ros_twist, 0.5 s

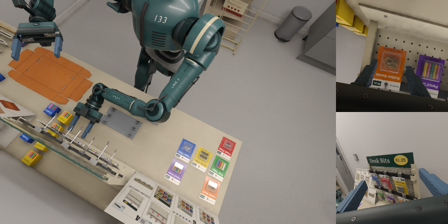R 483 -149 411, 65 76 1, 76 -65 1, 110. L 581 -8 113, 94 20 -29, -20 98 0, 60. Base. Camera 542 391 878, -36 -19 -91, -63 77 9

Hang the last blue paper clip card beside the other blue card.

right_twist: {linear: {x: 0.000, y: 0.000, z: 0.000}, angular: {x: 0.00, y: 0.00, z: 0.00}}
right_gripper: {position: 0.110}
left_twist: {linear: {x: -0.161, y: 0.138, z: -0.010}, angular: {x: -0.11, y: 0.46, z: 0.02}}
left_gripper: {position: 0.060}
cmd_vel: {linear: {x: 0.000, y: 0.000}, angular: {z: 0.000}}
